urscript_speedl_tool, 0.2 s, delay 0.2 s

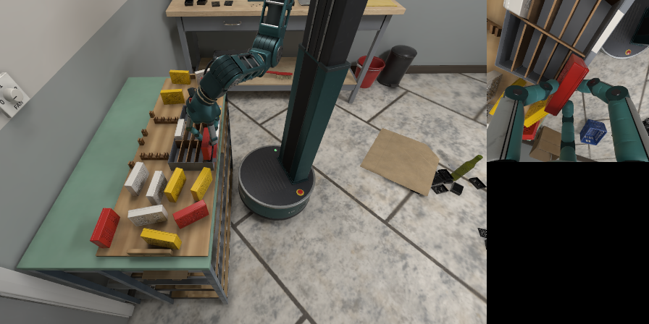R -123 530 526, -2 100 0, 100 2 0, 31, tips 0 -24 153, 20 12 152, -20 12 152. Base. Camera 1505, -1 78 62, 100 1 0

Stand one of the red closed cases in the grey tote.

speedl(in_tool([0.000, 0.006, 0.096, 0.00, 0.00, 0.00]), a=5)
rq_move(228)
set_thumb([0.000, 0.000, 0.000])
set_index([0.000, 0.000, 0.000])
set_middle([0.000, 0.000, 0.000])
set_base([0.000, 0.000, 0.00])
